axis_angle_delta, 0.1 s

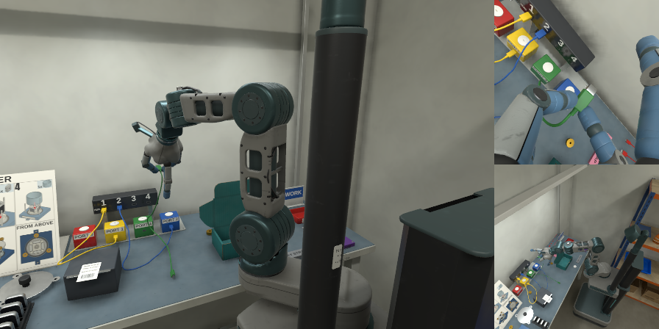R 619 248 272, 67 6 -74, 7 -100 -2, 8, tips 0 -12 157, 97 0 156, 0 16 158, -97 0 156. Base. Camera -309 400 543, 86 -44 -27, -45 -89 0

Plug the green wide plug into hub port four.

position: 2.1 1.6 -5.5; rotation: -0.38 0.73 -0.56 3.7; gripper: 0.0; thumb: 0.0 3.3 -2.4; index: 0.0 0.0 0.0; middle: 0.0 -5.2 -5.4; ring: 0.0 0.0 0.0
base: 0.0 0.0 0.0
